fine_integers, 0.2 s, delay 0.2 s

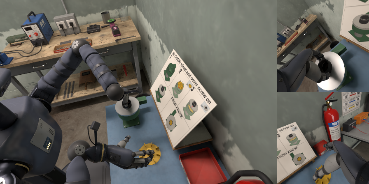R 532 -134 203, 60 52 -60, 67 -74 3, 96, tips 15 -12 123, 21 106 124, 4 106 125, -13 107 122, -28 104 102. L 498 163 134, 1 0 -100, -8 -100 0, 46, tips 16 -16 124, 24 -77 125, 6 -77 125, -10 -43 56, -22 -42 51. Base. Camera 555 -423 779, 2 71 -70, 98 -15 -12
53230,-13434,20333,-23938,-9405,-12111,9600,1494,-1203,12306,2111,10563,12425,395,10632,12533,-1255,10667,12163,-2815,10435,10223,49835,16291,13408,-31384,1201,-134,4600,1641,-1572,12447,2402,-7660,12506,634,-7683,12518,-983,-4296,5558,-2214,-4215,5114,0,0,0

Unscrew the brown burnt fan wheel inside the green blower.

53214,-13380,20363,-23930,-9415,-12111,9600,1492,-1200,12307,2112,10562,12425,393,10631,12533,-1256,10666,12164,-2816,10434,10224,49851,16213,14274,-31387,-1814,-9,3131,1762,-3876,11948,2271,-6611,12414,617,-6628,12273,-990,-4314,5525,-2182,-4215,5119,-4,-2,-4
